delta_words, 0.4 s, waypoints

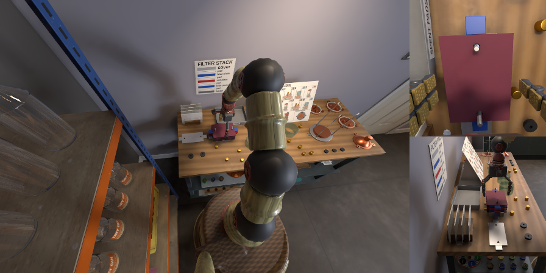R 133 824 617, 0 100 -1, 12 -1 -99, 125. Base. Camera 925, 0 83 55, 100 0 0

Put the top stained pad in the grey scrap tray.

R left 2 down 16 tipaway 0 B500500500
